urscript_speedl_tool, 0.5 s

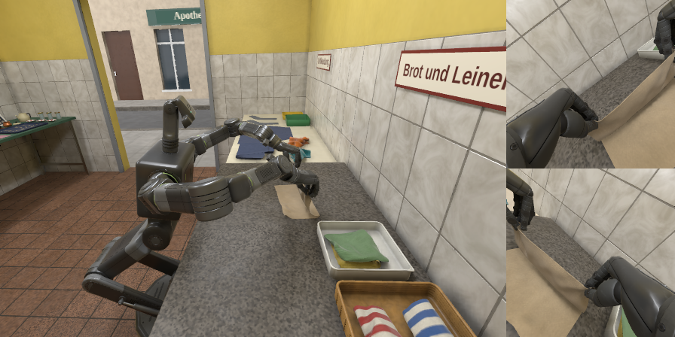R 203 494 865, 22 95 24, 89 -30 35, 0, tips 13 42 124, 21 49 125, 5 49 126, -13 47 122, -28 49 109. L 191 494 1101, 27 95 -16, -94 30 18, 0, tips 15 -40 125, 21 -50 126, 6 -48 126, -13 -47 122, -28 -49 109. Base. Camera 604, -1 41 91, 100 3 0

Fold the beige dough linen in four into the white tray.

speedl(in_tool([0.016, -0.066, 0.033, -0.17, 0.01, 0.00]), a=5) # right
rq_move(255) # right
set_thumb([0.000, 0.000, 0.000]) # right
set_index([0.000, 0.000, 0.000]) # right
set_middle([0.000, 0.000, 0.000]) # right
set_ring([0.000, 0.000, 0.000]) # right
set_little([0.000, 0.000, 0.000]) # right
speedl(in_tool([0.010, 0.071, 0.032, 0.17, 0.00, 0.00]), a=5) # left
rq_move(255) # left
set_thumb([0.000, 0.000, 0.000]) # left
set_index([0.000, 0.000, 0.000]) # left
set_middle([0.000, 0.000, 0.000]) # left
set_ring([0.000, 0.000, 0.000]) # left
set_little([0.000, 0.000, 0.000]) # left
set_base([0.000, 0.000, 0.000])
